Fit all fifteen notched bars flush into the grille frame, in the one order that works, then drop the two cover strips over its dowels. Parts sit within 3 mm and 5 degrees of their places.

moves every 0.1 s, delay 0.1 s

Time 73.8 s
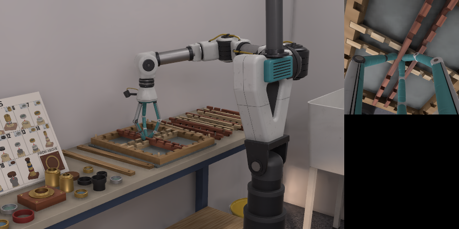C515 R472661764500600497569502573007t500483699i507503698m496503699e554577799

hold
Rt500510497i498494499m503493498
Rt500503499i499498499m501497499
Rt500499500i501500500m499500500
Rt500499500i501501500m499501500
Rt500499500i502501500m498501500
Rt500498500i502501500m497501500
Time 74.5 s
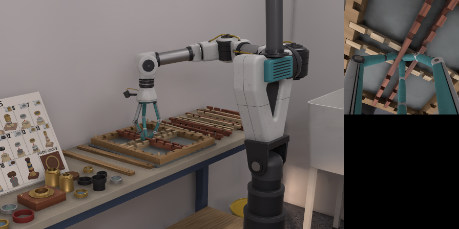C515 R472661764500600497569502573010t500481699i508504698m496505698e554577799

Ri502501500m496501500
Ri503501500
Rt500501500m496500501
R501497499t500503499
R501493499t500504500
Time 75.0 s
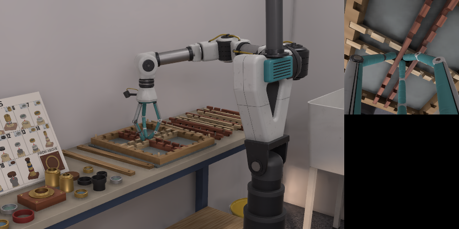C515 R472661764500600497569502573013t500480699i509505698m494505698e554577799

R501486499501500500500t500504500i502500501m496501502
R501480499502500500500i500499500m497501501
R503475504t500500501i503502500m495503500
R508474512502500500500t500498501i504503501m494504500e510485505
R516480528502500500500e523487511
